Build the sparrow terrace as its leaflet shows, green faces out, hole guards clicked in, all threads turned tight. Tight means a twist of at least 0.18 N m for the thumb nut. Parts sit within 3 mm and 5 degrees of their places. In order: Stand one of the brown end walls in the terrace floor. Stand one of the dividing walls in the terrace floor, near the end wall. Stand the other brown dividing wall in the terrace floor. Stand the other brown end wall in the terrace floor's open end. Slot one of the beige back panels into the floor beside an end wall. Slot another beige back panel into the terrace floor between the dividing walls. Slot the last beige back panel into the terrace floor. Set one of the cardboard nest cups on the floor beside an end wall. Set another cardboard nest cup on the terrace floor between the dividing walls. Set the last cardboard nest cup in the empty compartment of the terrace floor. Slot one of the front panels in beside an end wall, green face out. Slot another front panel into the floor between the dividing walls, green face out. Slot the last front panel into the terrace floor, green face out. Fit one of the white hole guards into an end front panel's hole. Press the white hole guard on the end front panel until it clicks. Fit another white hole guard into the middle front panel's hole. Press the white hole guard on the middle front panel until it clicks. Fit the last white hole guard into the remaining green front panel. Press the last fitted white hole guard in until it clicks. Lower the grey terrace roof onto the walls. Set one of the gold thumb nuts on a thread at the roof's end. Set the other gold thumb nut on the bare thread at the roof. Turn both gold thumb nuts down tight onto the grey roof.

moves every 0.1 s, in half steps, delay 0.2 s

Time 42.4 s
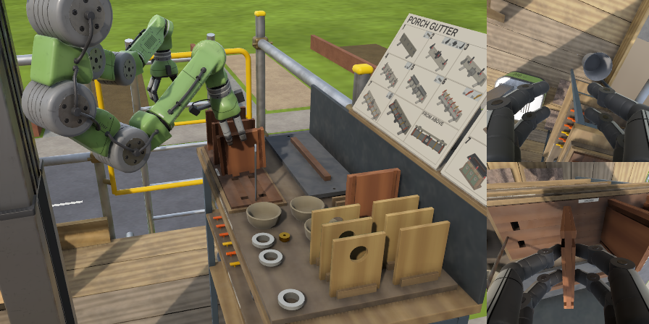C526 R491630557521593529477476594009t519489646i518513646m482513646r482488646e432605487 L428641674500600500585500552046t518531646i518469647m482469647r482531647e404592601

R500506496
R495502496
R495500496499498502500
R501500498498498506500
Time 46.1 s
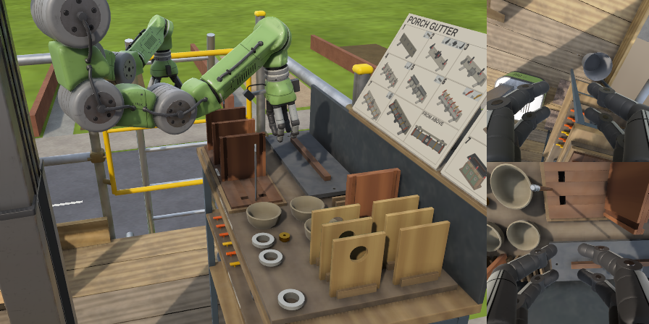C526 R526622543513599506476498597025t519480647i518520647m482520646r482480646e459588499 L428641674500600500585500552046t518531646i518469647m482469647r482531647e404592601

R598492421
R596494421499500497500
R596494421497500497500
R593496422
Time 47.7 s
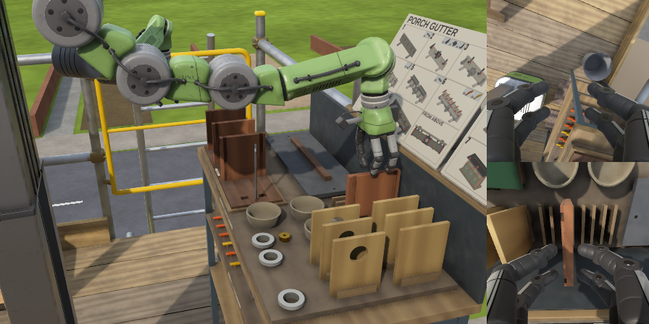C526 R574629506512599503476500597025t519480647i518520647m482520646r482480646e491572488 L427641674500600500585500552046t518531646i518469647m482469647r482531647e404592601

R496516498t500505500i500495500m500495500r500504500
Rt500505500i500495500m500495500r500504500
R497498497i500495500m500495500r500500501
Rt500507497i500489496m500489496r500511496
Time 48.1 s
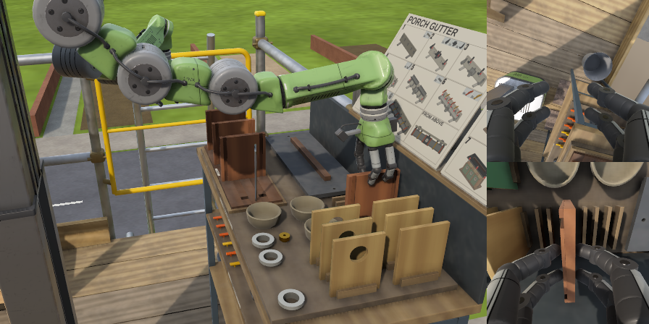C526 R574635506512599503476500597015t519485647i518516647m482516647r482486646e491574488 L428641674500600500585500552046t518531646i518469647m482469647r482531647e404592601

Rt500520489i500470483m500471484r500530483
Rt500528483i500460473m500462474r500541472
Rt500524486i500465478m500466479r500536477
Rm500467480r500535479
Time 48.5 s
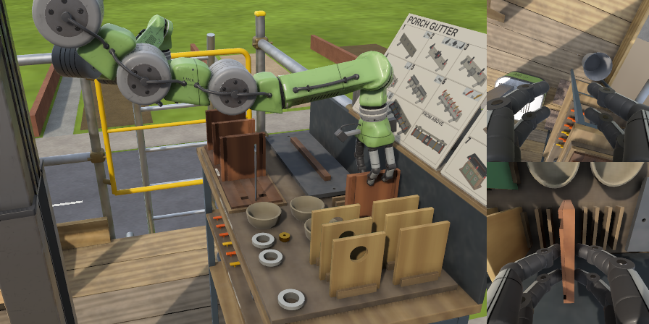C526 R574635506512599503476500597009t519488646i518513646m482513646r482488646e491574488 L428641674500600500585500552046t518531646i518469647m482469647r482531647e404592601

Ri500465478m500466479r500535478
R496492498t500524486i500464477m500465478r500536477
R496466498
R496438498500498500500
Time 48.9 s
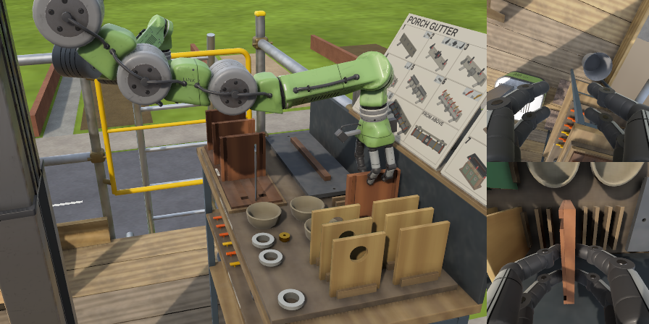C526 R574635506512599503476500597008t519488646i518513646m482513646r482488646e491574488 L428641674500600500585500552046t518531646i518469647m482469647r482531647e404592601

R496430498500486500500
R490436502502470501500
R476454512503448503500
R463472521504430506500
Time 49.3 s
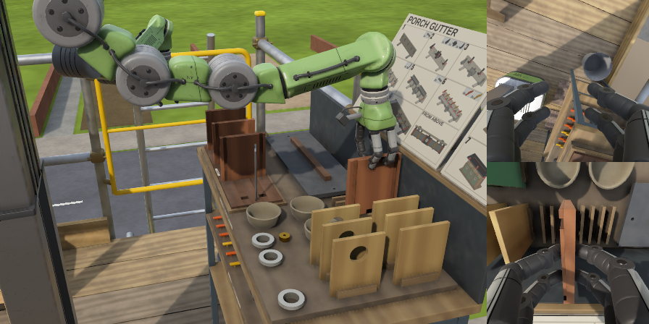C526 R574624506512599504469500595008t519488646i518513646m482513646r482488646e491571488 L428641674500600500585500552046t518531646i518469647m482469647r482531647e404592601

R450486531503422508500
R443490537503422508500
R435498542501422509500
R431500545501420509500
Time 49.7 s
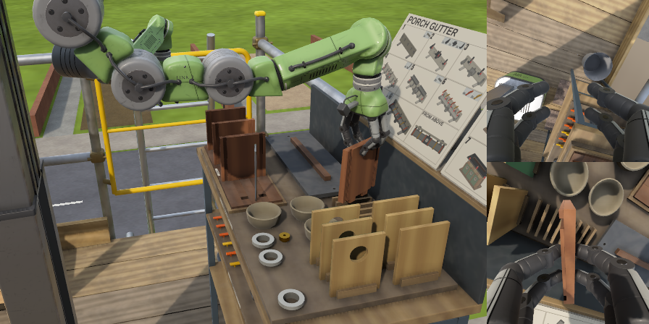C526 R565618512504599510427496568008t519488646i518513646m482513646r482488646e489569488 L428641674500600500585500552046t518531646i518469647m482469647r482531647e404592601

R429502546499420508500
R429504546500422506500
R428506548499420508500
R426506547497420507500
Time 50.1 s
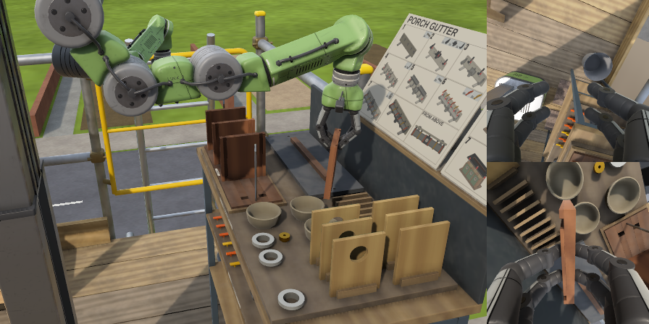C526 R549619523492599508401491510008t519488646i518513646m482513646r482488646e481568494 L428641674500600500585500552046t518531646i518469647m482469647r482531647e404592601

R426506547496422505500
R425506545496422505500
R425506545496420505500e460500529
R424508542497420503500e457512525
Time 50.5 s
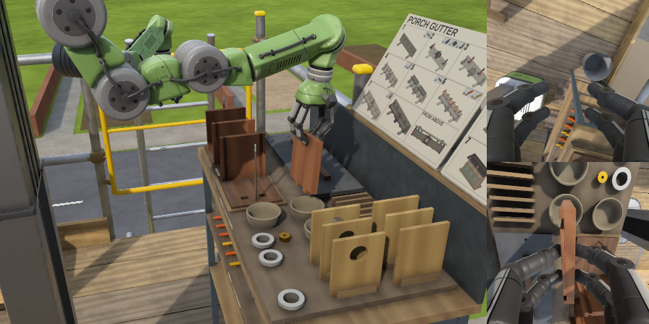C526 R533621533486599498412487454008t519488646i518513646m482513646r482488646e473565500 L428641674500600500585500552046t518531646i518469647m482469647r482531647e404592601

R425512540497422503500e452516521
R425514536496422500500e449508518 Le502500501
R425514530496422500500e445508512 Le501504503
R425516523496422500500e444518505
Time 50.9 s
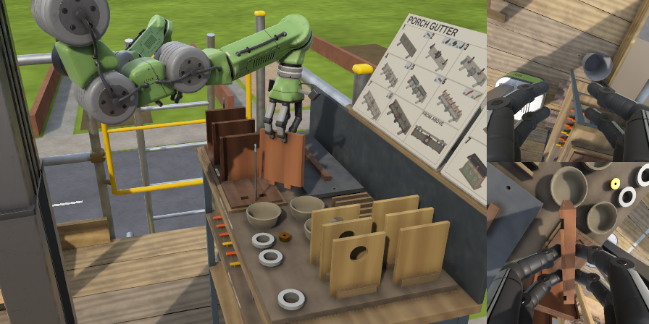C526 R519623541488599488446484417008t519488646i518513646m482513646r482488646e465568503 L428641674500600500585500552046t518531646i518469647m482469647r482531647e404592601

R427520515494424500500
R432520507492428499500e445522492
R448516500492444499500e458520491
R465514496494462500500e473516493
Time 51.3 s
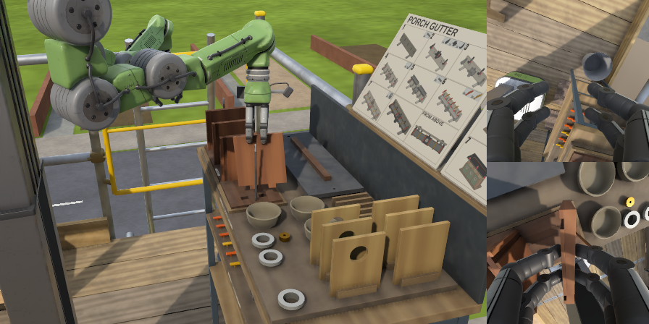C526 R503627546500598479506479402008t519488646i518513646m482513646r482488646e449572503 L428641674500600500585500552046t518531646i518469647m482469647r482531647e404593601

R482508497496480500500i500463476r500537476e488506497
R493502497e497502501
R499498497
hold
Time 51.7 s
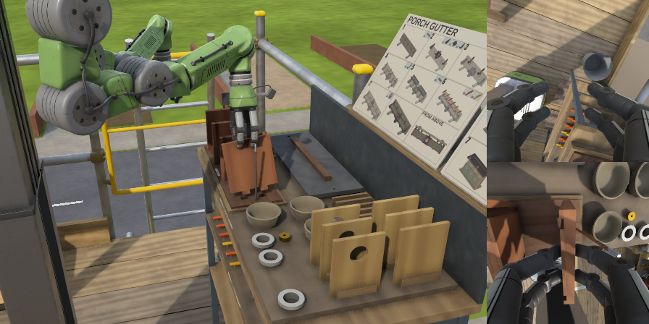C526 R498630546505597476523476406008t519488646i518513646m482513646r482488646e445574502 L427641674500600500585500552046t518531646i518469647m482469647r482531647e404593601

hold
R495506496498500499500
R495512496499498497500
R497512497499498497500
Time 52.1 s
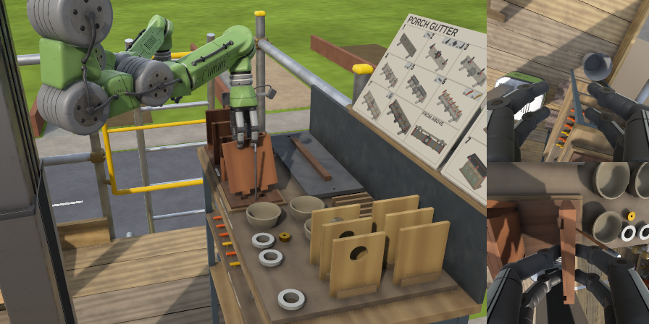C526 R498630546504597476523475406008t519488646i518513646m482513646r482488646e445575502 L428641674500600500585500552046t518531646i518469647m482469647r482531647e404593601

R497508497
R494502498
R494500498499502502500
R501500498500502506500
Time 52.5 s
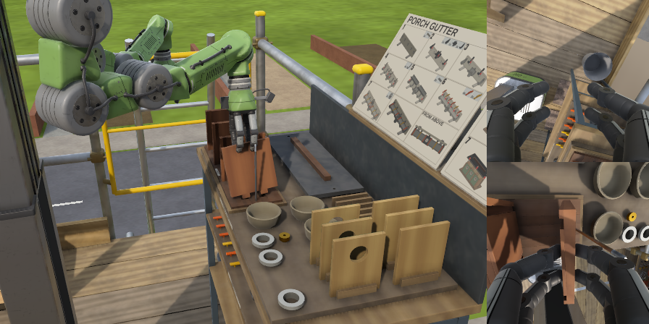C526 R498632545506597475524474406008t519488646i518513646m482513646r482488646e445576502 L428641674500600500585500552046t518531646i518469647m482469647r482531647e404593601

R511500500497502512500
R517500501496504514500
R516502502497504512500
R509502504
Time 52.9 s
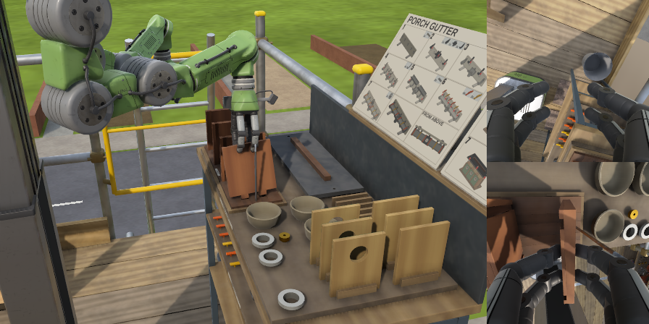C526 R499633546498596473523474406008t519488646i518513646m482513646r482488646e449574505 L427641674500600500585500552046t518531646i518469647m482469647r482531647e404593601

R500498504502500501500
R497496497506500500500
R499494487513500501500
R504496474520500504500
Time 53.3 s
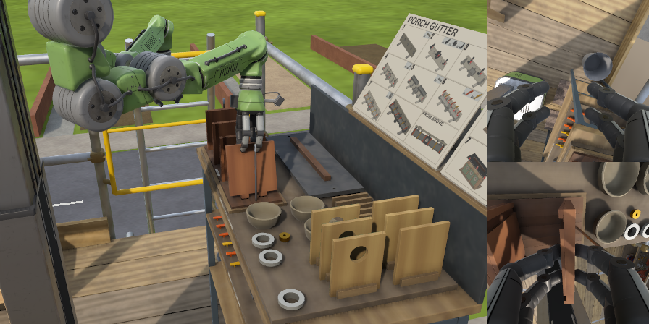C526 R500633547495596474524476406008t519488646i518513646m482513646r482488646e451573506 L428641674500600500585500552046t518531646i518469647m482469647r482531647e404593601

R508496464526500506500
R509500463526500506500t500525485i500462475m500464477r500538475
R507502468520500504500
R502506479512500503500
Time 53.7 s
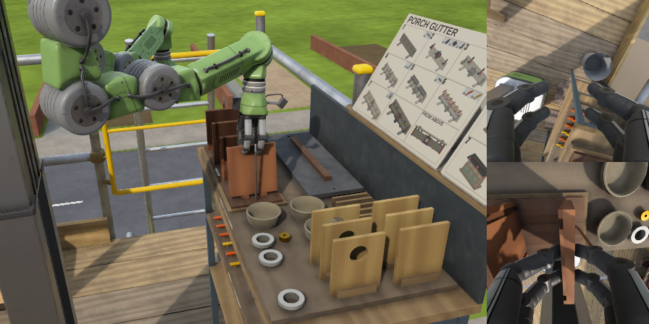C526 R502633542492599488524490403008t519488646i518513646m482512646r482488646e449576500 L427641674500600500585500552046t518531646i518469647m482469647r482531647e404593601

R501506487506500500500
R500508494t500526485i500462474m500463476
R499508497
R499504497
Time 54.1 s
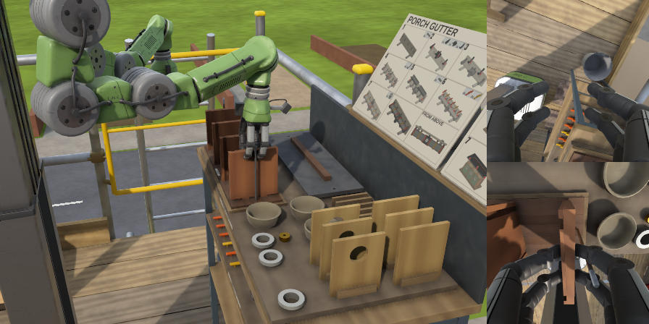C526 R502634539490599496524498403008t519488645i518513646m482512646r482488646e448579494 L428641674500600500585500552046t518531646i518469647m482469647r482531647e404593602

hold
hold
hold
Rt500520490i500469483m500471484r500531483
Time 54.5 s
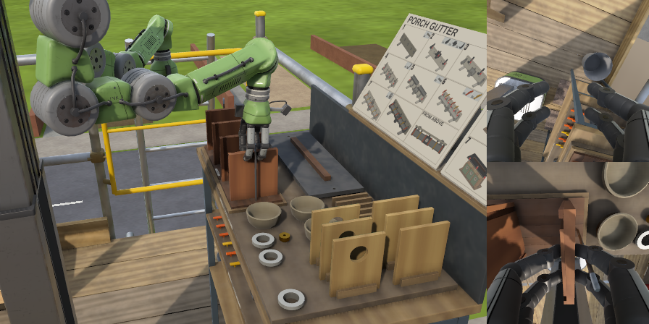C526 R502635539490599496524498403008t519488646i518513646m482512646r482488646e448579494 L428641674500600500585500552046t518531646i518469647m482469647r482531647e404593602

Rt500507497i500489496m500489496r500511496
R499498497t500499500i500501500m500500501r500499500
R499492497t500499500m500501500
R499466497t500499500i500501500m500501500r500499500
R499438497t500501499i500499499m500499499r500502499e505476504
R502428496502512501500t500498499i500502499m500502499r500498499e509480504
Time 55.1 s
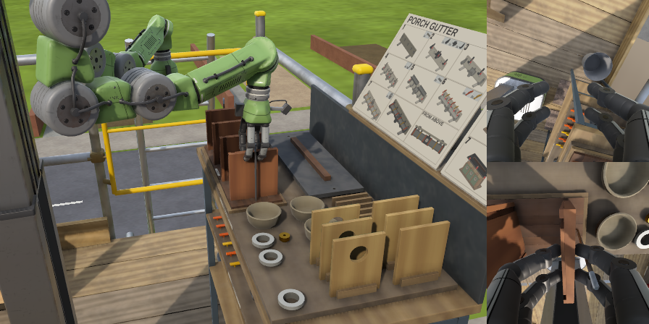C526 R502634538490599496524498403013t519486646i518515647m482515647r482486646e448579494 L428641674500600500585500552046t518531646i518469647m482469647r482531647e404593602

R507436494504528502500t500497500i500503500m500503500r500496500e513486501 Le500494500
R525456482504550500500t500496501e519492497
R543474468504568500500t500497501i500503501m500503501r500497501e525502491 Le502496501
R557488457504578502500r500498501
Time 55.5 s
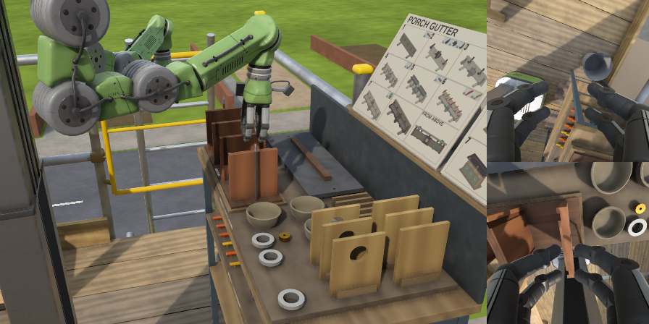C526 R504620538490599499510500401017t519484646i518517646m482516646r482484646e449575494 L427641674500600500585500553046t518531646i518469647m482469647r482531647e404593601

R567496448502580501500
R571500443500578500500t500499500e537500483
R573502439500578500500e534492480
R574504437501580498500e537502479 Le502498501
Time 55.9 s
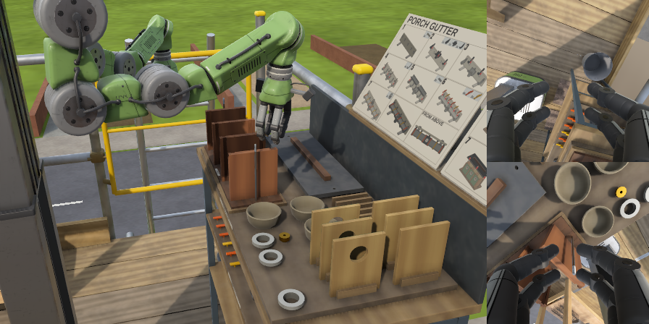C526 R517618529491599507455502411021t519482646i518519647m482518647r482482647e455577492 L428641674500600500585500552046t518531646i518469647m482469647r482531647e404592601

R573506435501580498500
R575504434503580499500
R575506434503580499500
R573506433501580498500
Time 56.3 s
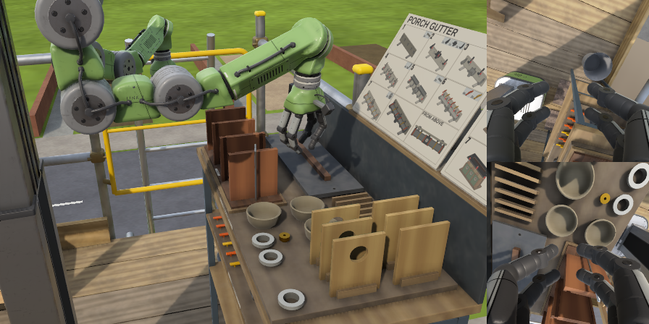C526 R533619516496599511413502451022t519481646i518519647m482518647r482482647e464577488 L427641674500600500585500552046t518531646i518469647m482469647r482531647e404592601

R573506433501578498500
R573506433501578498500
R571506434502580496500
R568506435502580496500
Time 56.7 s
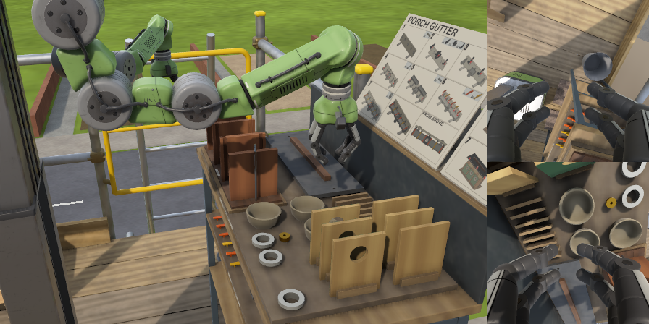C526 R550620503503599513400502507022t519481646i518519647m482518647r482482647e473580483 L428641674500600500585500552046t518531646i518469647m482469647r482531647e404592601

R567508437503580497500
R563510442504580495500
R558514444504578495500
R550520453503578497500
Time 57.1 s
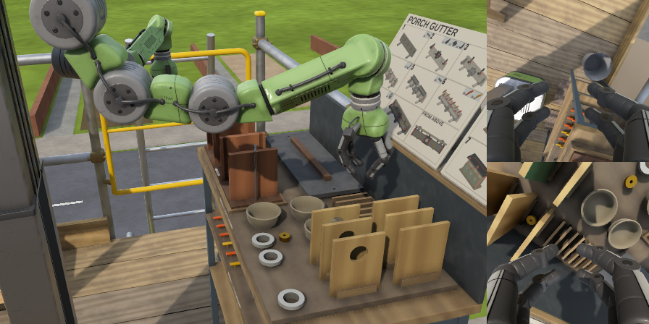C526 R566622489511599511422502562022t519481646i518519647m482518647r482482647e483580478 L428641674500600500585500552046t518531646i518469647m482469647r482531647e404592601

R539526464503574499500
R522534479503556499500
R508538490503536499500
R501524498501518498500
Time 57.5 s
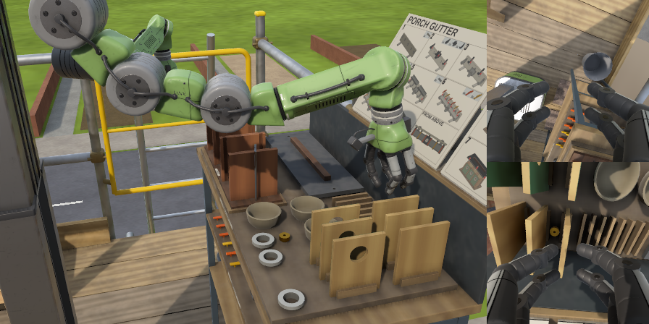C526 R576628480516599505469500595022t519481646i518519647m482519647r482482647e489579475 L428641673500600500585500552046t518531646i518469647m482469647r482531647e404592601

R498508499
R496500500500500500500
hold
R498498499
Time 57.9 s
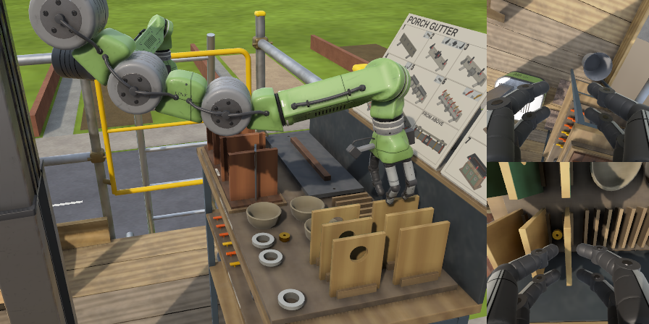C526 R577632479517598504477500597022t519481646i518519647m482519647r482482647e489580475 L428641674500600500585500552046t518531646i518469647m482469647r482531647e404592601

hold
R498500499
R498514499
R498528499t500502500i500497500m500497500r500503500
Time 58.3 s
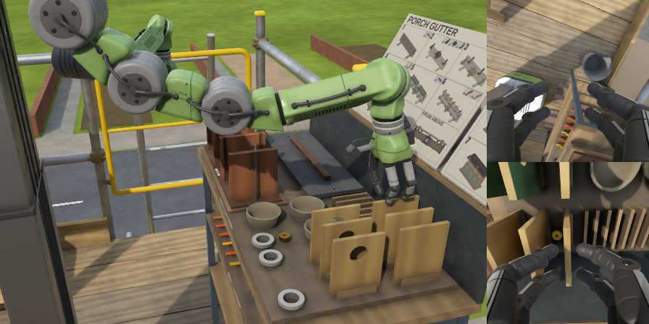C526 R577632479517598504476500597022t519481646i518519647m482519647r482482647e489580475 L428641674500600500585500552046t518531646i518469647m482469647r482531647e404592601

R497534497t500504500i500494500m500495500r500505500
R497530497m500495500r500505500
R499518497t500504501i500494500m500494500r500506500
R498506499t500504501i500494500m500495500r500506500
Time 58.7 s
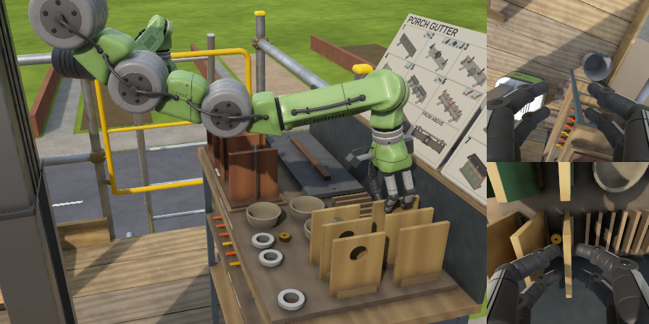C526 R577638479517599504476500597014t519484646i518514647m482515647r482485647e489581475 L428641674500600500585500552046t518531646i518469647m482469647r482531647e404592601

Rt500505500i500494500m500494500r500506500
Rt500506500i500494500m500494500r500501500
R496498498t500502499i500497499m500498499r500503499
Rt500516492i500476487m500477487r500524487
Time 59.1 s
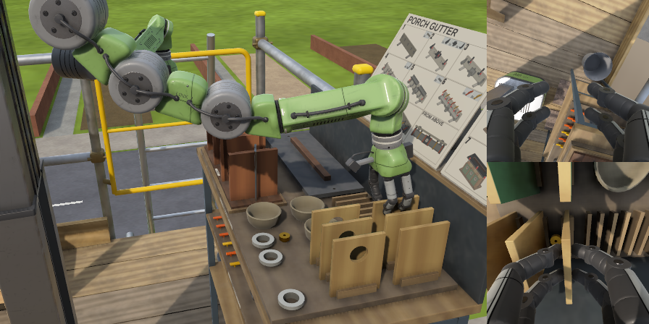C526 R577639479517598504476500597007t519488647i518511648m482511647r482489648e489582475 L428641674500600500585500552046t518531646i518469647m482469647r482531647e404592601

Rt500530481i500459469m500459470r500543469
Rt500538471i500450453m500450454r500551453
Rt500537472i500451455m500451456r500550455
R498492499t500536473r500549456
R498466499
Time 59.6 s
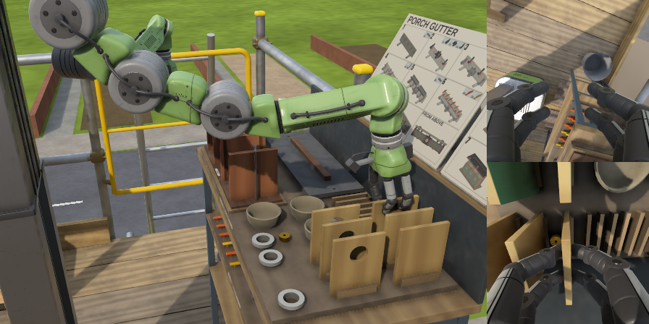C526 R577639479517598504476500597002t519491646i518508646m482509646r482491646e489582475 L428641674500600500585500552046t518531646i518469647m482469647r482531647e404592601

R496440498500498500500
R493426506499492497500
R486426518497484497500
R470440551494474498500
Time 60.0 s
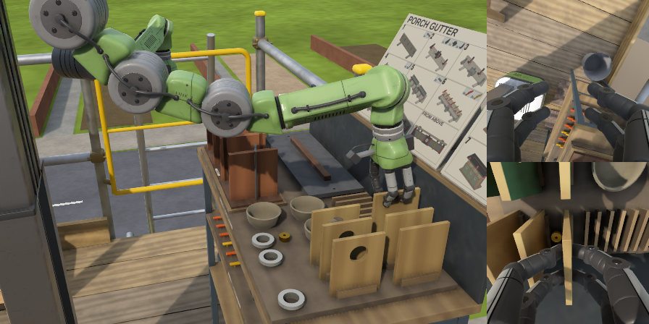C526 R577631479517598504475500597002t519491645i518509646m482509646r482491646e489580475 L428641674500600500585500552046t518531646i518469647m482469647r482531647e404592601

R456456581493466497500
R443470602493462497500
R437476610493460497500
R434480611493462497500
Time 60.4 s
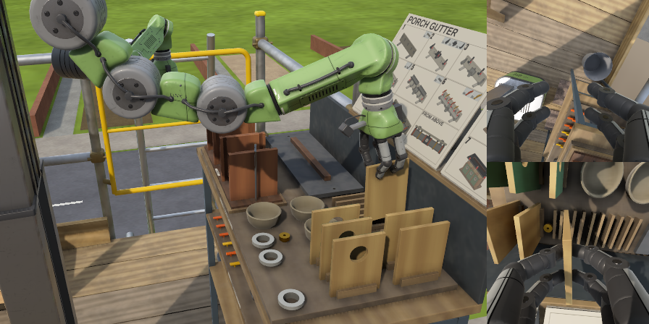C526 R570620492519598504456505590002t519491645i518509646m482509646r482491646e483581482 L428640673500600500585500552046t518531646i518469647m482469647r482531647e404592601

R433480609493462495500
R433480609495464496500
R431480608495464496500
R432480606496464494500
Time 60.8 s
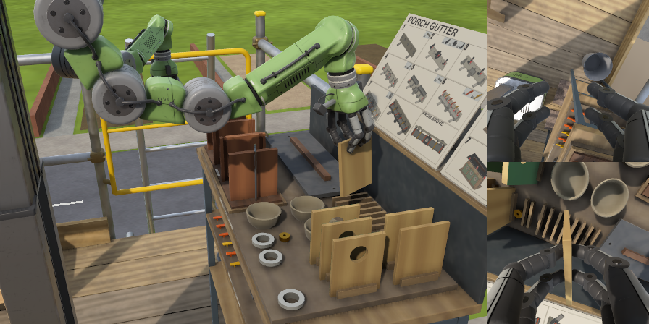C526 R558616513522598504436511576002t519491645i518509646m482509646r482491646e476584490 L428641674500600500585500552046t518531646i518469647m482469647r482531647e404592601

R431482603498464495500
R429480603498464495500
R428478600498464495500
R428478600499464493500
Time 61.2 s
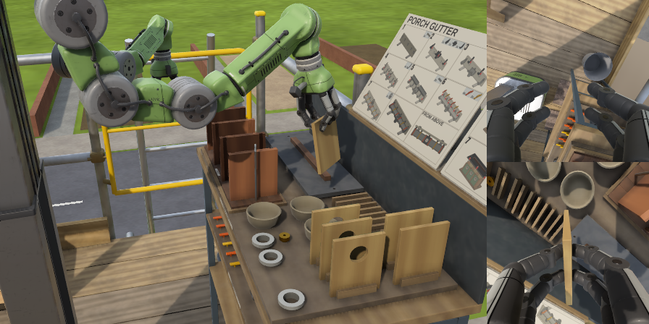C526 R544612536524597507419516556002t519491645i518509646m482509646r482491646e468585499 L428641674500600500585500552046t518531646i518469647m482469647r482531647e404592601

R428478600499464493500
R426476599499464493500
R425476597499464491500
R424476594501464492500
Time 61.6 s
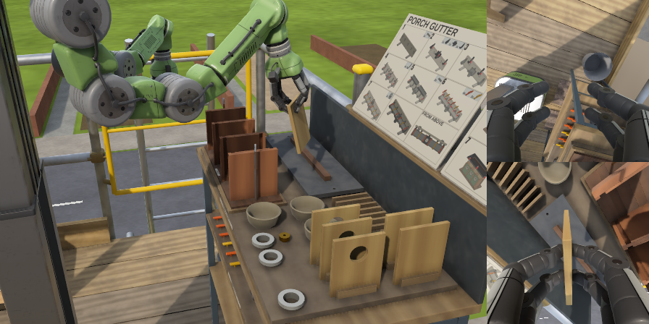C526 R527607561527595512407523529002t519491645i518509646m482509646r482491646e459584509 L428641674500600500585500552046t518531646i518469647m482469647r482531647e404592601

R422476595501466492500
R420478593501466492500
R417480591501466492500
R416484587503466493500
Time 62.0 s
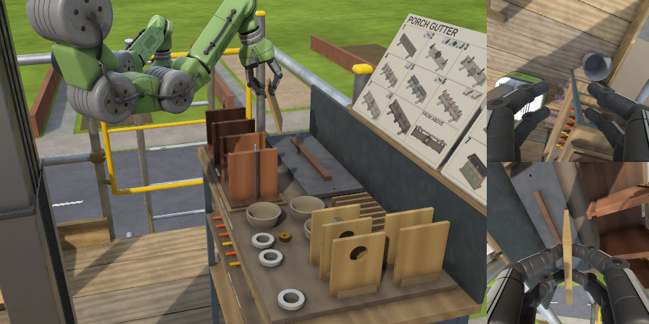C526 R513602580529594518404528508002t519491645i518509646m482509646r482491646e454583516 L428641674500600500585500552046t518531646i518469647m482469647r482531647e404592601

R421490580502470494500
R435498562503476497500
R455500542503484499500
R477502519503492499500
